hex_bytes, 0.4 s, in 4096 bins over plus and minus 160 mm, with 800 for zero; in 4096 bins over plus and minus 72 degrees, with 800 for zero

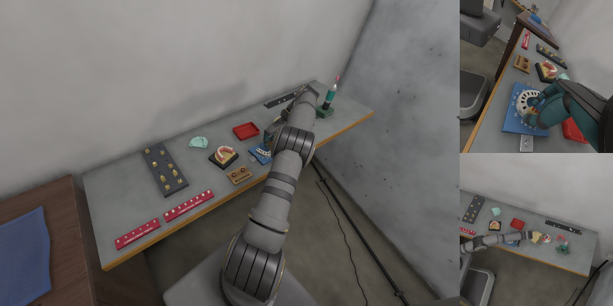R 162 572 560, 1 99 -16, -99 -1 -15, 12, tips 13 22 104, 13 57 106, 6 37 61. Base. Head -39 48. Camera 608, 0 74 67, 100 0 0

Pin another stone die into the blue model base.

80F8147437FD80080EDB2800800800800800800800800800800800800800800
